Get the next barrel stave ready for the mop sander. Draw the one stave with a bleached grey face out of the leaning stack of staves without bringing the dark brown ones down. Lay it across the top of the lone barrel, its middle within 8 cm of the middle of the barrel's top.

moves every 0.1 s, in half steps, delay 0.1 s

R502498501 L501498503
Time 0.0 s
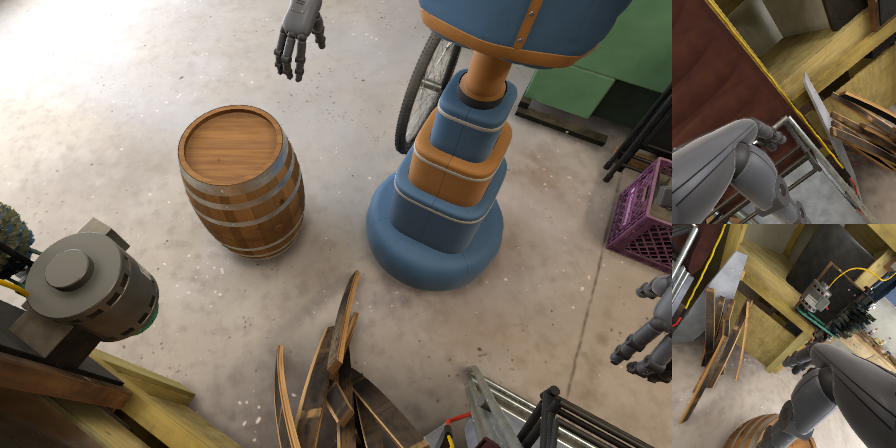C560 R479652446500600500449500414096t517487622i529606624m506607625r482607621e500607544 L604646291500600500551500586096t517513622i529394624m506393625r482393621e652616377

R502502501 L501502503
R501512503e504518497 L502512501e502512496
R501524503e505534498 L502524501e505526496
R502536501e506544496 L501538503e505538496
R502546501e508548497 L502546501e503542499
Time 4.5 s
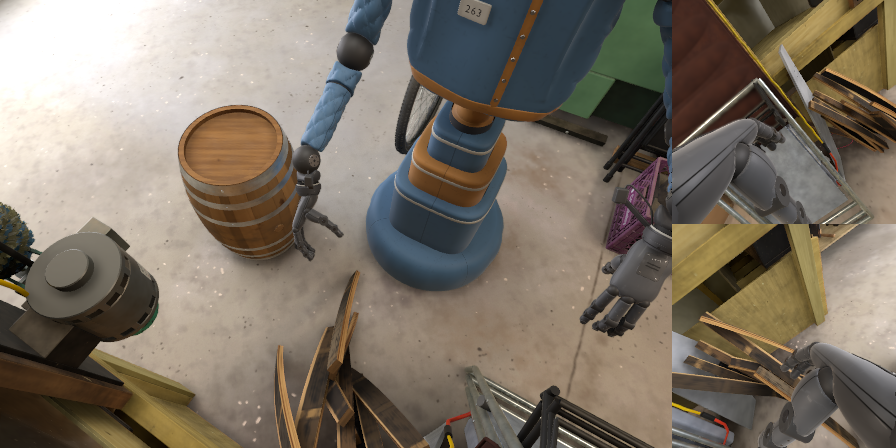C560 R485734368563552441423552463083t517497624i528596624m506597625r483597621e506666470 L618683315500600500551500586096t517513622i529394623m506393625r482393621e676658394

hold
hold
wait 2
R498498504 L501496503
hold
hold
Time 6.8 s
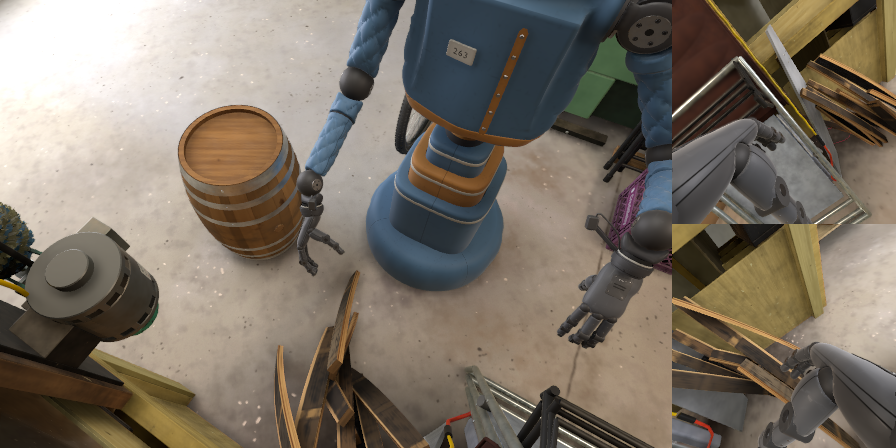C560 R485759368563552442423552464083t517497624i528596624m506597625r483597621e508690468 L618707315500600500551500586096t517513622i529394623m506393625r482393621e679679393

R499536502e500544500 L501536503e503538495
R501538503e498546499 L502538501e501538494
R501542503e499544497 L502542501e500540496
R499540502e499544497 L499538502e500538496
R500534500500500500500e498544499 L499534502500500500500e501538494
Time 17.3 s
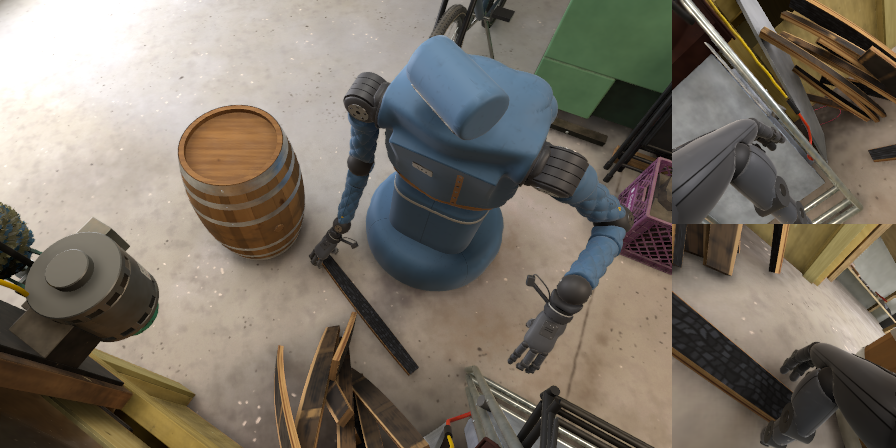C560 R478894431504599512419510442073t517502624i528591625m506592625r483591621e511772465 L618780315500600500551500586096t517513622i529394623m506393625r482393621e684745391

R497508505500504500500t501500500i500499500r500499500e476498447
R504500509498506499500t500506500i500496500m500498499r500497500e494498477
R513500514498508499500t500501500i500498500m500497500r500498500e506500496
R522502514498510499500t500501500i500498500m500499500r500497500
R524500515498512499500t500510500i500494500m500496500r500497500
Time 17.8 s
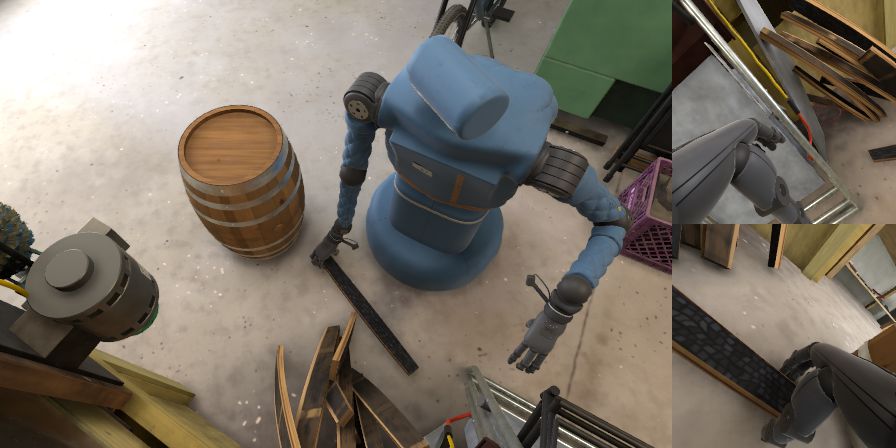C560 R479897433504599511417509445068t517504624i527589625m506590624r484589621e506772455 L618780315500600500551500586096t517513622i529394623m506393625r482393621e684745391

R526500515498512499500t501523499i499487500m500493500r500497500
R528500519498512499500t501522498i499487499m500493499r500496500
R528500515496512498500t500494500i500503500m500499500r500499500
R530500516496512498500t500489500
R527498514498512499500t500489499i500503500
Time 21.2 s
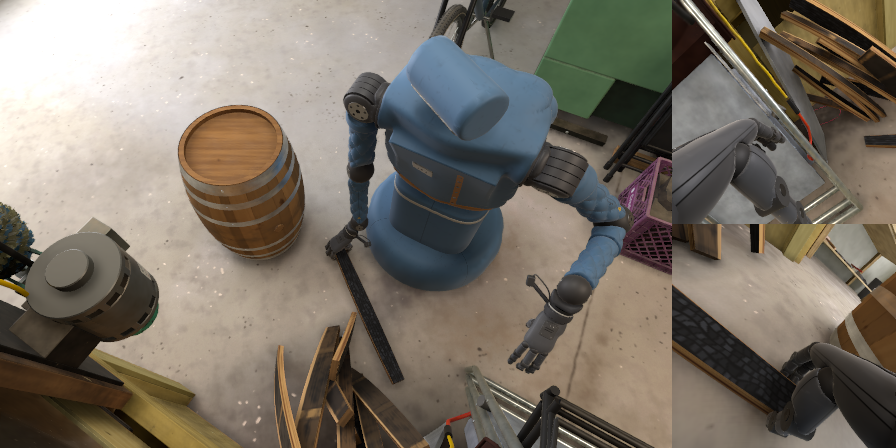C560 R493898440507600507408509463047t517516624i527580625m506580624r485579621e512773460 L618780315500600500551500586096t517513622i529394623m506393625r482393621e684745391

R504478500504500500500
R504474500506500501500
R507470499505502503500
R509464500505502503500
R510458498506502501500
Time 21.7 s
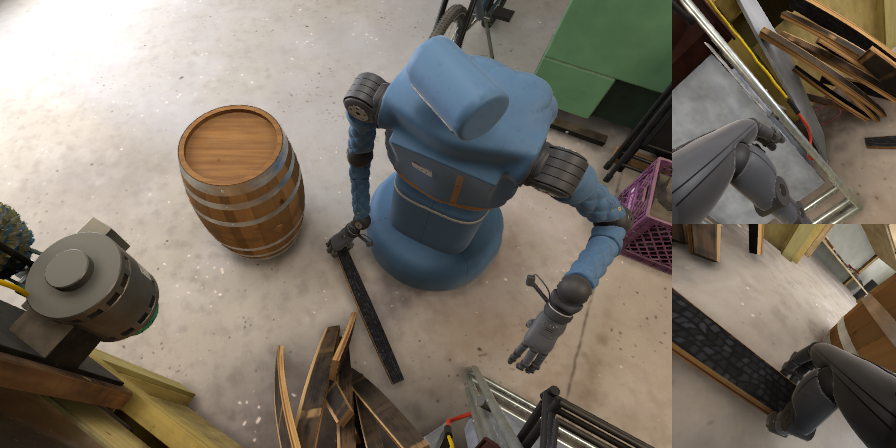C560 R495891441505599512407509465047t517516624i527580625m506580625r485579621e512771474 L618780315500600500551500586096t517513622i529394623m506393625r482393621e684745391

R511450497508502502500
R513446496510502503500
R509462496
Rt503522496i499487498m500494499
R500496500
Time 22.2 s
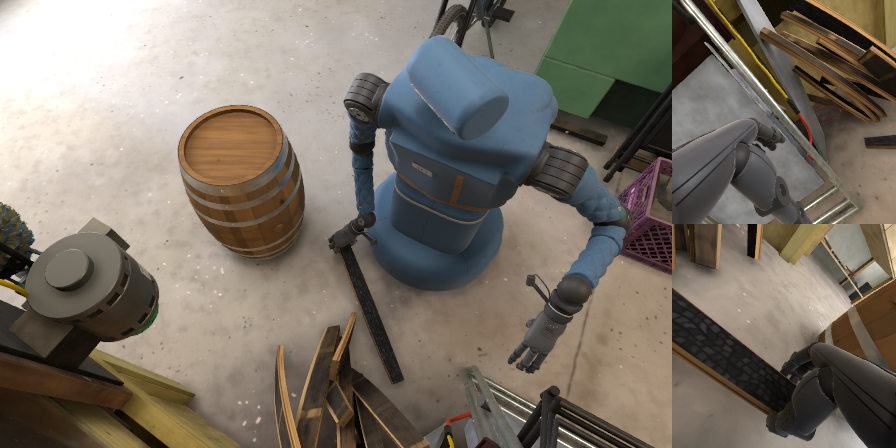C560 R497880440504598519406510467047t517516624i527580625m506580625r485579621e514768486 L618780315500600500551500586096t517513622i529394623m506393625r482393621e684745391

hold
hold
Re484502492
Re463502488
Re447502484
Re430502478
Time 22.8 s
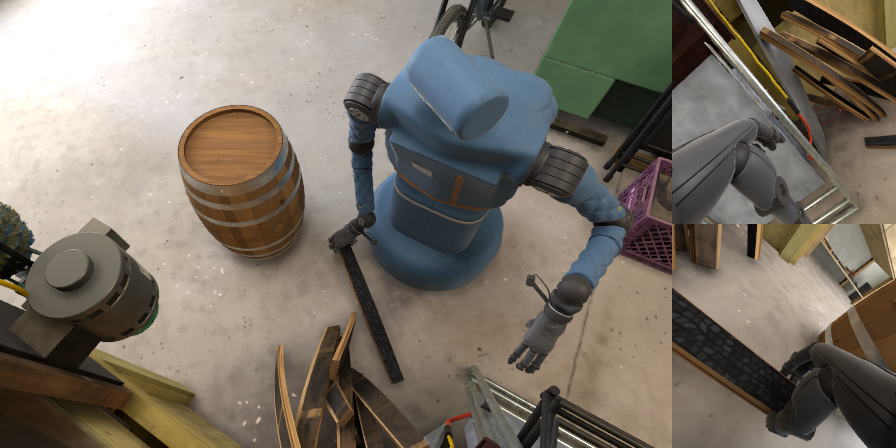C560 R498881440504598519406510467047t517516624i527580625m506580625r485579621e513768486 L618780315500600500551500586096t517513622i529394623m506393625r482393621e684745391

Re446502479
Re447502475
Re430502466
Re415502454
Re400500444
Re393500441
Re375498420
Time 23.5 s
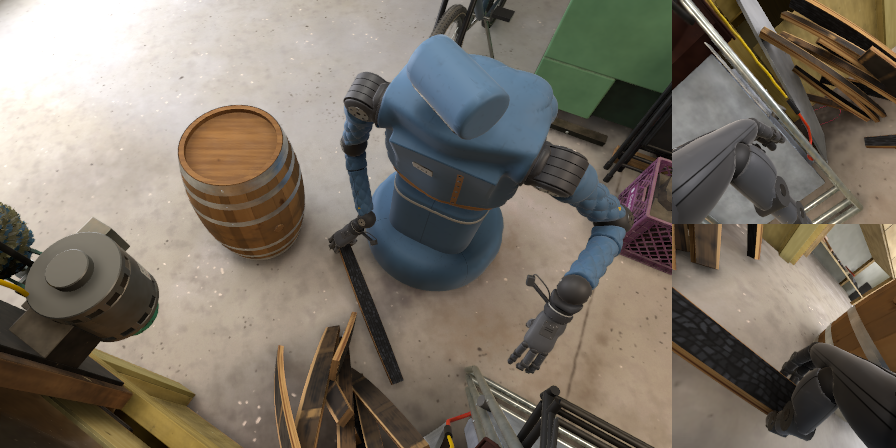C560 R498881440504598519406510467047t517516624i527580625m506580625r485579621e507767484 L618780315500600500551500586096t517513622i529394623m506393625r482393621e684745392

Re393496423
Re429494437
Re444496433
Re438496419
R500498500e430496404
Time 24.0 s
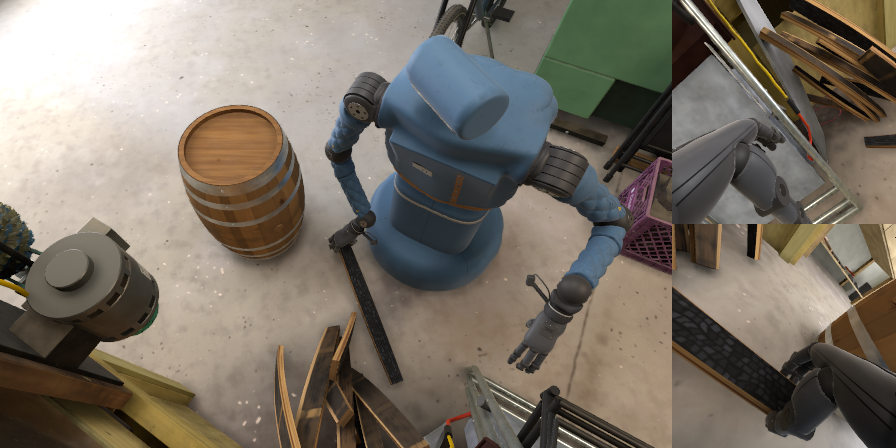C560 R497881440503598519406510466047t517516624i527580625m506580624r485579621e494767477 L618780315500600500551500586096t517513622i529394623m506393625r482393621e684745391

Re425494387
Re437490396
R477488513504502505500e455488430 L489504508499502502500t500496501i500504501m500504500r500505500
R491468504507502504500e467492467 L465518525503506504500t500491502i499509501m500510500r501510500
R511450497510502503500 L443532541507510508500t500494502i500503501m500502500r501506500
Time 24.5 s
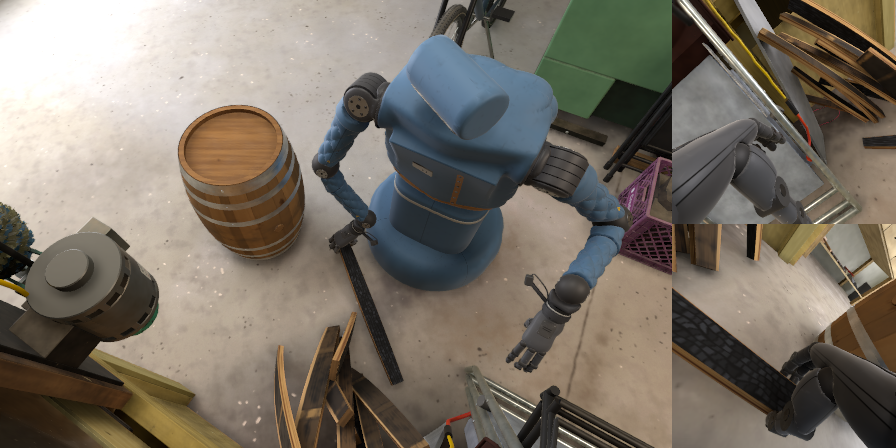C560 R498879440503598519406509467047t517516624i527580625m506580624r485579621e483766460 L616781316499600500552500586096t517510623i529397624m506396625r482396621e684745392

R516434490513502505500t502521496 L429540551507514513500i500501500m500501500r500501500
R521424486515504506500 L423544555509518514500t500497500i500503500m500504500r500502500
R522422484515504506500e480490485 L420546556511518514500t500488502i499508501m500505500
R521424481515504506500e484492478 L421546554510518516500t500501500i500500499m500501500r500501500
R522424480516502504500e490494479 L421546554510518516500t500499500i500501500m500501500r500501500
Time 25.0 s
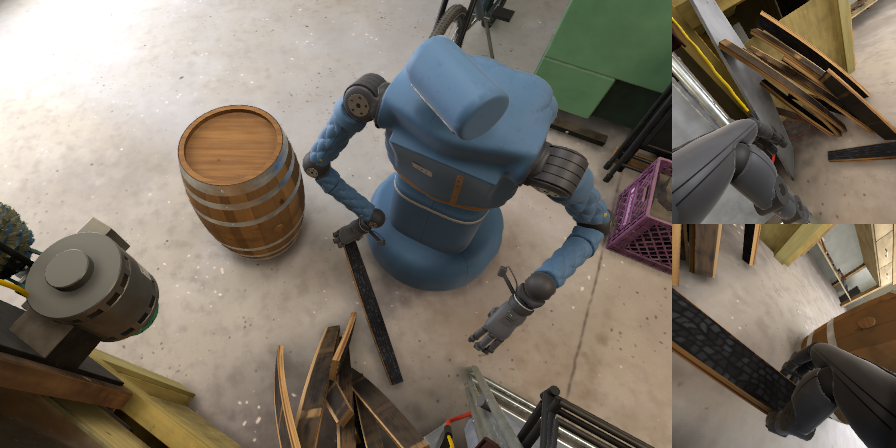C560 R503861437499595532405509471047t517516624i527580625m506580624r485579621e476762458 L595794331488599510564500577079t517499625i528405625m506403625r483403621e677752394

R524424476516502504500e496496478 L422546556510518516500t500489501i500507501m500505500
R524426474513504505500e500500473 L422546556510520516500t500501499i500501500m500501500
R524428472513504505500e507502470 L421546554511520514500t500498500i500503500m500502500
R524430470516504504500e508500459 L421546554511518514500t500508498i500495499m500498500
R529432465514504503500e498484407 L423544553510518516500
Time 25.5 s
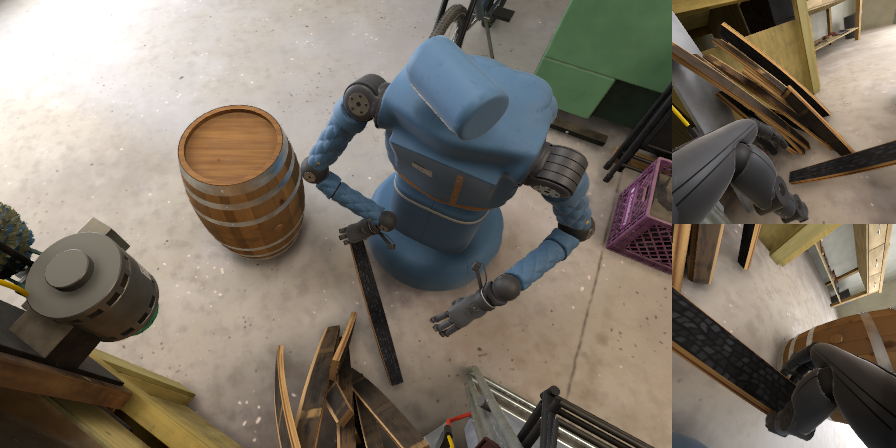C560 R509841430496589545404509475047t517516624i527580625m506580624r485579621e474762452 L573807346478595522576503564076t517498625i528408625m506405625r483403621e667759395

R526434466514502503500e490460362 L429542551510518516500
R517438466513502505500e497448361 L431540548511518514500i500499500
R516442470513504505500e507450385 L427542550510518516500
R517446471513504505500e514456406 L423546553510518516500
R516454472512502504500e517464428 L423548555511520517500
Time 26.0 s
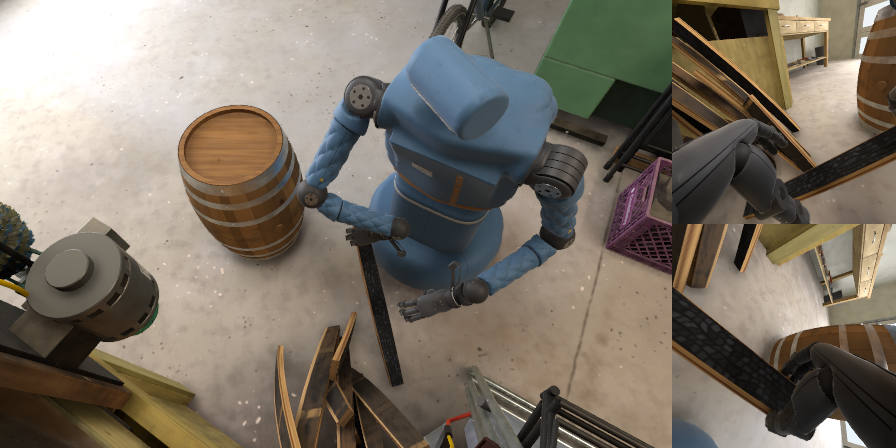C560 R515824422495583556403508478047t518516624i527580625m506580624r485579621e474752422 L552820361469588536586509551084t517503623i528403625m506403625r483403621e655766392

R514464478508502502500e515470449 L423550553511520517500
R508480488t500521496e509482473 L430554554511518514500
R502492496502502501500 L434556554509514514500
L449554548505508507500
L465546538
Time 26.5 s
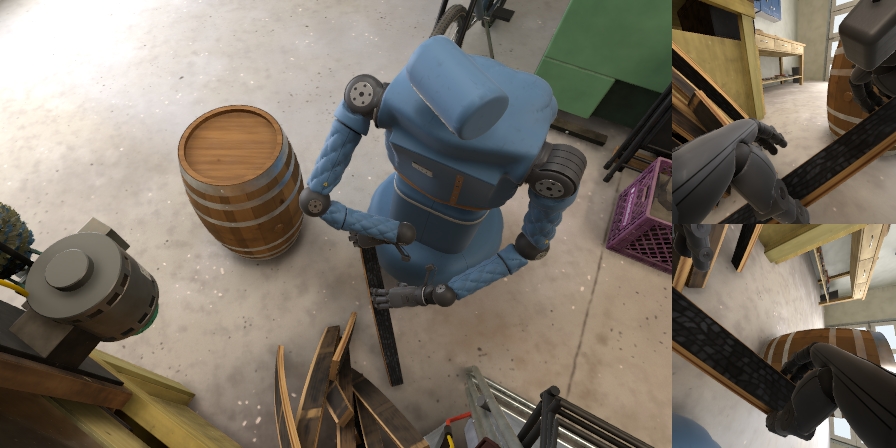C560 R517818418494579561402508480047t517516624i527580625m506580624r485579621e477746411 L532835376465579550591517537084t517503623i528403625m506403625r483403621e638771386

L482526522
hold
hold
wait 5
L501496498
hold
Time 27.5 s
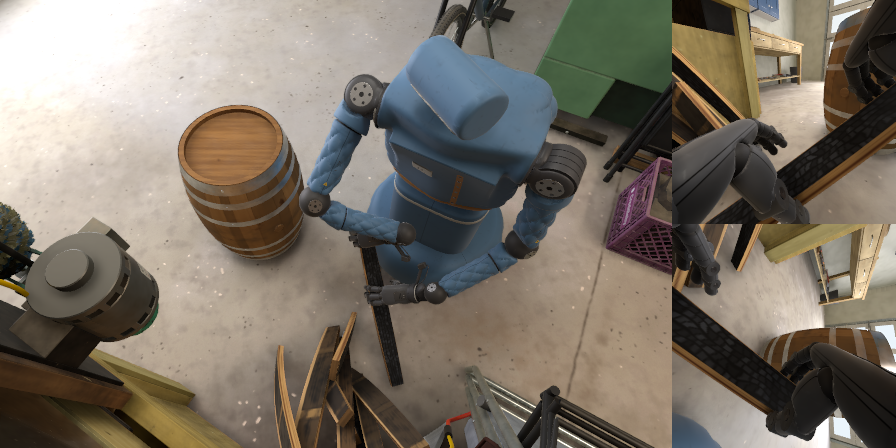C560 R517818418494579561402508480047t517516624i527580625m506580624r485579621e477746411 L529840379465579550591517537084t517503623i528403625m506403625r483403621e631772387

L500496500
hold
L495510509
L488534523499502502500
L482546531
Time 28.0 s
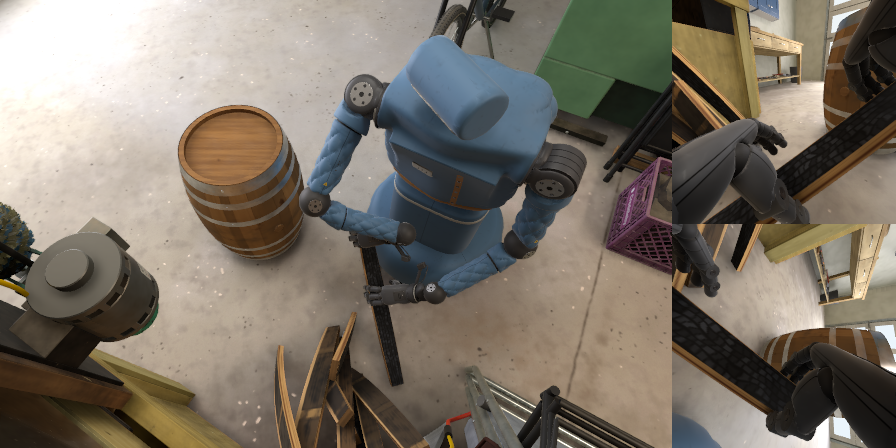C560 R517818418494579561402508480047t517516624i527580625m506580624r485579621e477746411 L528842381465579550591517537084t517503623i528403625m506403625r483403621e630772388

L479546532
L485536526500500500500t500494500i500505500m500505500r500505500
L490522515
L495510506t500490500i499509500m500509500r501509500
L497502505t500488500i499511500m500512500r501512500
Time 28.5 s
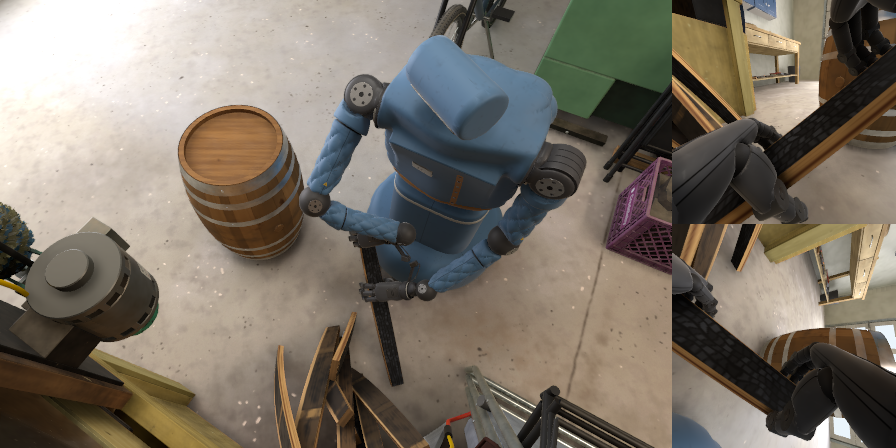C560 R517818418494579561402508480047t517516624i527580625m506580624r485579621e477746411 L524853387465579550592517536073t517498624i528408625m506408625r483408621e619772391

L501500503t500488500i499511500m500512500r501512500
Lt500489500i499511500m500512500r501512500
Lt500490500i499512500m500512500r501512500
Rt502521496i500488499r499497499 Lt500491500i499512500m500512500r501512500
Lt500497499i500502499m500500499r500503500
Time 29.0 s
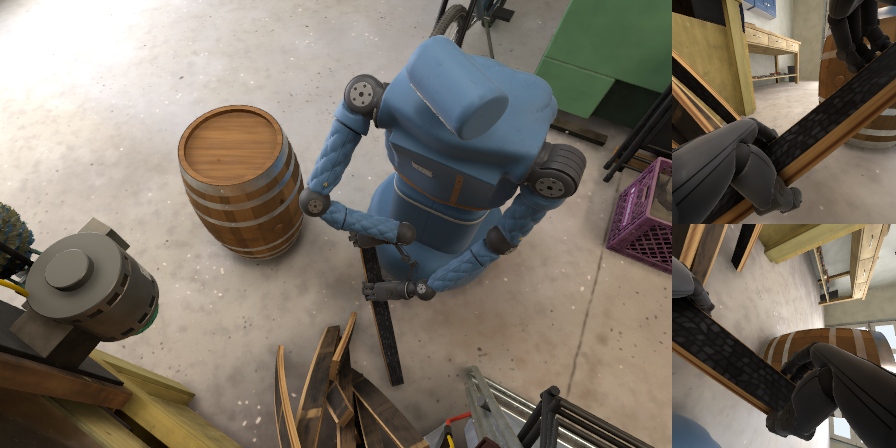C560 R517818418494579561402508480047t517516624i527580625m506580624r485579621e477746411 L524853387465579550592517536041t517483624i526424625m506427625r485427621e617772391

Lt501484497i500507498m500499499r500501500
Lt502471493i499513497m500502498r500499500
Ri500488498r499498500 L500496500t502471492i499515497m500505498r500503499
Lt503472492i498519496m500508498r500507498
Lt503475493i498520496
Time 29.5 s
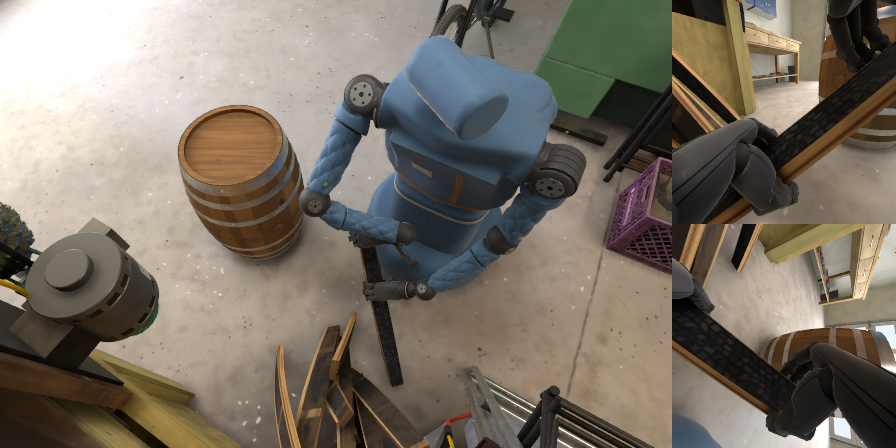C560 R517818418494579560402508480047t517516624i527580625m506580625r485579621e477746411 L524853387465579550592517536030t517476621i526426624m506431623r485427621e617772392

Rt502522495i499487498r499497500
L498494499m500504499
Rt502523495i499486498m500493499r499497500
Rt502524495i499486498r499497500
Ri499486498r499497500
Ri499486498r499497500
R502498501t501518497i500489499m500495499r500498500
Rt500506500i500496500m500498500r500499500
Rt500499500i500501500m500501500r500501500
Rt500499500i500501500m500501500
Rt500499500i500502500m500502500r500502500
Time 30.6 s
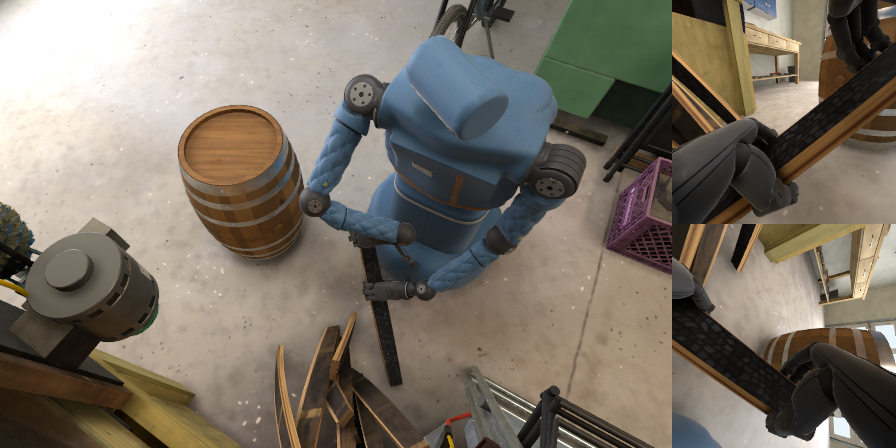C560 R517818418494579561402508480050t517515624i527582625m506581625r484580621e477746411 L523853387465579550592517536030t517476622i526427623m506433623r485428621e617772391

Rt500498500i500502500m500503500r500503500
Rt500493500i501505500m500505500r499506500
Rt500488500i501510500m500510500r499510500 Li499517497
Rt500485500i501514500m500514500r499514500 L503496499
Ri501509500m500509500r499510500
Ri500503500
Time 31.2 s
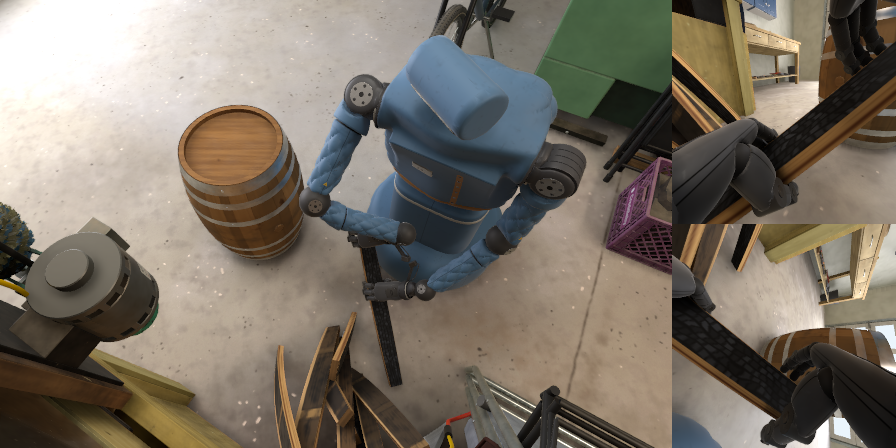C560 R517818418494579561402508480078t517500624i528596625m506595625r483594622e477746411 L523853387465579550592517536030t517476621i526427623m506433623r485428621e617772391

hold
R500494500
R494472499e490480484
R484448492e478458473
R465444467498500499500e465442471
R449456442496500495500e456432475
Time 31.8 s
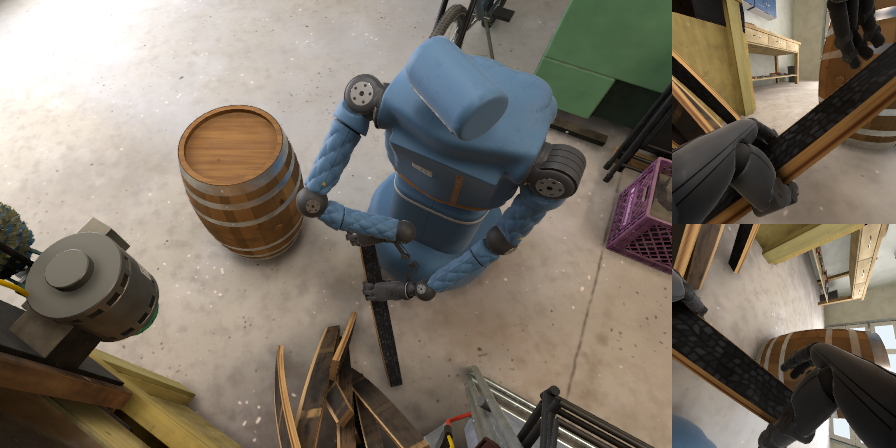C560 R515813417494580560402508480083t517497624i528597625m506596625r483597621e474741408 L523853387465579551592517536030t517476621i526427623m506433623r485428621e617772391

R439474426489500487500e442432495
R437490421479502480500e434440520 L500492500
R441500427472502476500e435452534 L501476498
R446506434468502479500e444462539 L505456496
R451508439467502481500e451472542 L514436489504496502500
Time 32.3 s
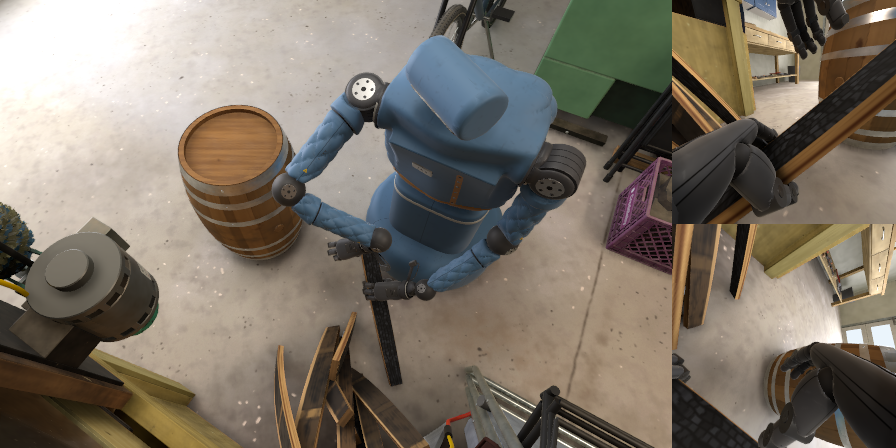C560 R500808398506588548404518479083t517497624i528597625m506596625r483597621e459725409 L523851387465579551592517536030t517476621i526427623m506433623r485428621e619772391

R454506440467502481500e458478543 L523418481508490502500
R460502446466502483500e464482544 L534416473511488501500
R465498450464502486500e468486544 L541418465510488503500e569490488
R470492453464502486500e473490544 L546420463512488504500
R474486455464502486500e474492545 L547422461515488506500
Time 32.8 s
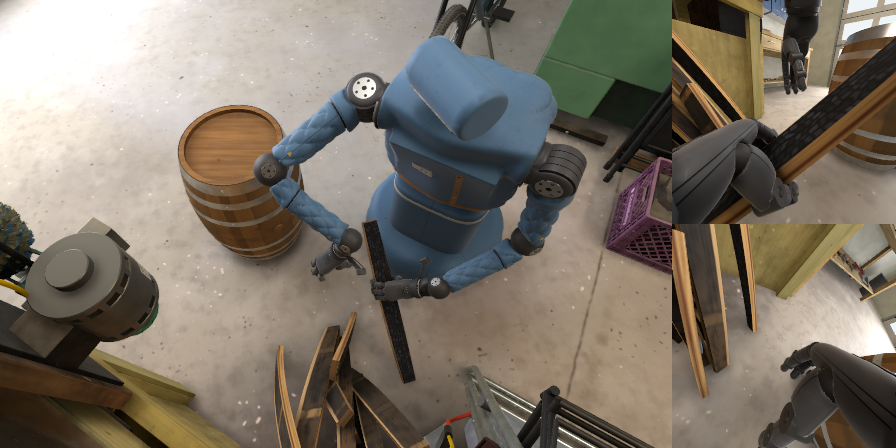C560 R489810381523596519408527473083t517497624i528597625m506596625r483597621e448718421 L531832381460574554588515545030t517476621i526427623m506433623r485428621e638771390

R485474463464502486500e477492544 L541418465514486507500
R498464474463502488500e480494544 L532414469513486509500
R513458489463502488500e482496549 L524408474513486509500t504476494m500505498r500507498
R521456502463502488500e484502553 L519406476515486510500e539482491
R526458507463500488500e488506554 L512406481517486511500e531486491
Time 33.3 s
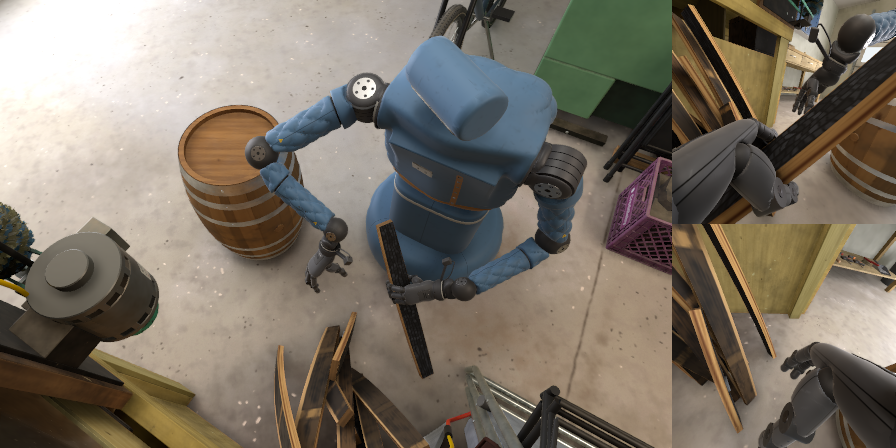C560 R486803371535593486411528465083t517497624i528597625m506596625r483597621e441716434 L540810373448562559580513558030t517476621i526427623m506433622r485428621e653767390

R528460507463500488500e491510552 L506406485516486513500
R527462509463500488500 L502406487518486514500
R526466507463500488500e500524556 L496406487519486516500
R525468504465498489500e507534562 L487408486519486516500
R527468505465498489500e512540565 L476410485520486517500
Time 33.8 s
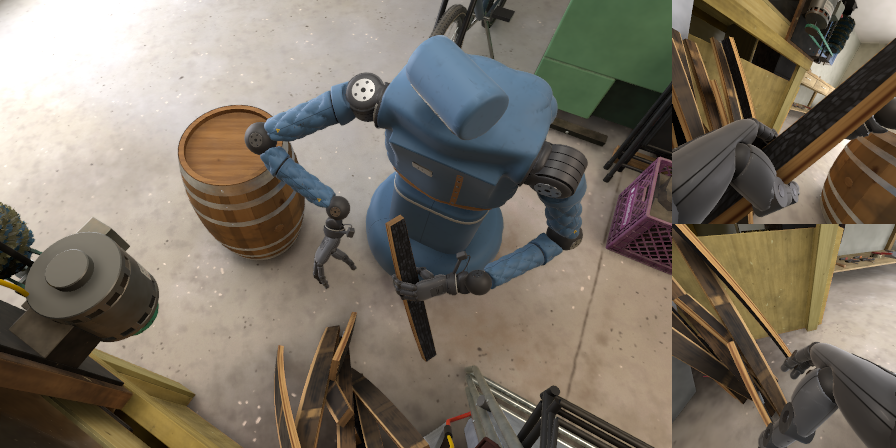C560 R494792371545578456414525456083t517497624i528597625m506596625r483597621e439720449 L541784368433543560570511571030t518476622i526427623m506434622r485429620e659764391

R525470504463498490500e518542561 L470414484522484518500
R526470502463498490500e521540556 L462418483521484520500
R526470502463498490500e525540551 L455424482521486520500t502475494i499517497m500504499r500505499
R524474501463498490500e527540548 L453430483521486520500
R521480499469498491500e527534539 L458444485519488516500e446514508
